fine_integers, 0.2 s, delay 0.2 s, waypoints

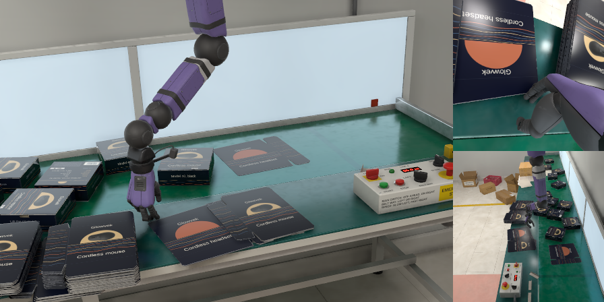R -137 -128 29, 17 57 -80, -23 -77 -60, 39, tips 15 20 122, 23 74 123, 6 75 123, -9 31 79, -18 32 70. Base. Camera 25 -1637 822, 3 92 -39, 100 -5 -5
-13693,-12830,2885,-24780,3652,-1187,3944,1524,1985,12205,2329,7362,12319,622,7498,12280,-888,3143,7850,-1828,3201,7006,0,0,0

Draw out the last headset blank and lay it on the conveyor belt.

-13422,-13660,5247,-24728,3519,-1222,6626,1524,885,12205,2403,9494,12116,623,8701,12280,-921,3159,7801,-1804,3221,7061,4,34,-8
